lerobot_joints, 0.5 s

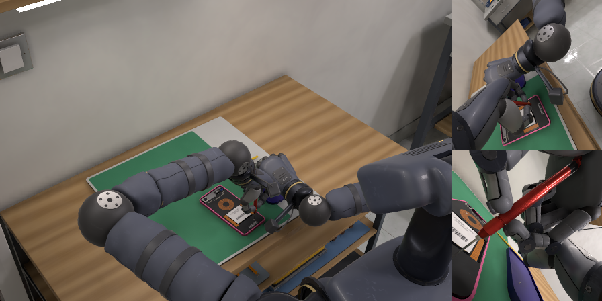R joints 65 28 -93 109 -24 -74 80, 608 -21 836, 77 -5 -64, 62 31 73, 0, tips 35 65 102, 21 42 64, 5 40 64, -10 38 59, -22 38 55. L joints 102 37 -105 110 91 -51 7, 482 53 848, -3 15 -99, -41 90 15, 0, tips 18 -36 106, 19 -57 107, 6 -45 63, -10 -43 56, -22 -42 51. Torso joints 560. Base. Camera -283 470 1796, 69 -31 -66, -39 -92 2
{"right_j1.pos": 64.9, "right_j2.pos": 27.8, "right_j3.pos": -93.3, "right_j4.pos": 108.9, "right_j5.pos": -23.5, "right_j6.pos": -74.4, "right_j7.pos": 80.3, "right_grip.pos": 0, "right_thumb_x.pos": 34.8, "right_thumb_y.pos": 65.2, "right_thumb_z.pos": 101.9, "right_index_x.pos": 20.7, "right_index_y.pos": 41.7, "right_index_z.pos": 63.9, "right_middle_x.pos": 5.4, "right_middle_y.pos": 40.0, "right_middle_z.pos": 64.2, "right_ring_x.pos": -9.9, "right_ring_y.pos": 38.0, "right_ring_z.pos": 59.0, "right_little_x.pos": -22.1, "right_little_y.pos": 37.8, "right_little_z.pos": 54.9, "left_j1.pos": 101.8, "left_j2.pos": 36.6, "left_j3.pos": -105.2, "left_j4.pos": 109.7, "left_j5.pos": 90.5, "left_j6.pos": -51.2, "left_j7.pos": 7.4, "left_grip.pos": 0, "left_thumb_x.pos": 17.6, "left_thumb_y.pos": -36.4, "left_thumb_z.pos": 106.3, "left_index_x.pos": 18.6, "left_index_y.pos": -56.7, "left_index_z.pos": 107.3, "left_middle_x.pos": 6.1, "left_middle_y.pos": -45.5, "left_middle_z.pos": 63.1, "left_ring_x.pos": -9.9, "left_ring_y.pos": -42.8, "left_ring_z.pos": 56.4, "left_little_x.pos": -21.6, "left_little_y.pos": -41.5, "left_little_z.pos": 51.3, "t1.pos": 560.5, "forward.pos": 0.0, "left.pos": 0.0, "turn_left.pos": 0.0}

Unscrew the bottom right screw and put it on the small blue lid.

{"right_j1.pos": 64.8, "right_j2.pos": 27.8, "right_j3.pos": -93.3, "right_j4.pos": 108.7, "right_j5.pos": -23.6, "right_j6.pos": -74.3, "right_j7.pos": 80.4, "right_grip.pos": 0, "right_thumb_x.pos": 34.3, "right_thumb_y.pos": 65.5, "right_thumb_z.pos": 101.7, "right_index_x.pos": 20.6, "right_index_y.pos": 41.7, "right_index_z.pos": 64.5, "right_middle_x.pos": 5.4, "right_middle_y.pos": 39.7, "right_middle_z.pos": 64.3, "right_ring_x.pos": -9.9, "right_ring_y.pos": 38.0, "right_ring_z.pos": 58.9, "right_little_x.pos": -21.8, "right_little_y.pos": 37.4, "right_little_z.pos": 55.0, "left_j1.pos": 104.1, "left_j2.pos": 35.7, "left_j3.pos": -108.0, "left_j4.pos": 113.2, "left_j5.pos": 80.1, "left_j6.pos": -52.7, "left_j7.pos": 32.0, "left_grip.pos": 0, "left_thumb_x.pos": 18.3, "left_thumb_y.pos": -43.4, "left_thumb_z.pos": 103.2, "left_index_x.pos": 19.5, "left_index_y.pos": -50.9, "left_index_z.pos": 104.5, "left_middle_x.pos": 6.1, "left_middle_y.pos": -45.5, "left_middle_z.pos": 63.3, "left_ring_x.pos": -10.0, "left_ring_y.pos": -42.9, "left_ring_z.pos": 56.5, "left_little_x.pos": -21.3, "left_little_y.pos": -41.6, "left_little_z.pos": 51.4, "t1.pos": 561.0, "forward.pos": 0.0, "left.pos": 0.0, "turn_left.pos": 0.0}
